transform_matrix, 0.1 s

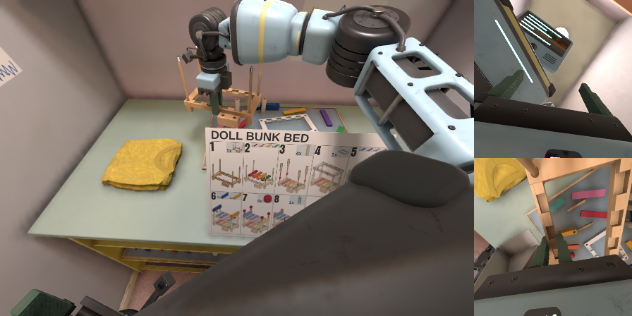R 616 -232 201, -1 0 -100, 65 -76 -1, 16. L 225 92 306, 0 -20 98, 77 63 13, 110. Base. Head -30 50. Camera 162 -39 548, 56 -32 -77, -50 -87 0
right matrix: 0.758 0.652 -0.009 0.616 0.652 -0.758 0.000 -0.232 -0.006 -0.006 -1.000 0.201; gripper: 0.016
left matrix: 0.644 0.765 -0.003 0.225 -0.750 0.631 -0.198 0.092 -0.150 0.130 0.980 0.306; gripper: 0.110
base: 0.000 0.000 0.000
head: -0.525 0.871

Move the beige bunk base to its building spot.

right matrix: 0.729 0.684 0.003 0.640 0.684 -0.729 0.004 -0.170 0.005 0.000 -1.000 0.196; gripper: 0.000
left matrix: 0.644 0.765 -0.003 0.225 -0.750 0.631 -0.199 0.092 -0.150 0.130 0.980 0.306
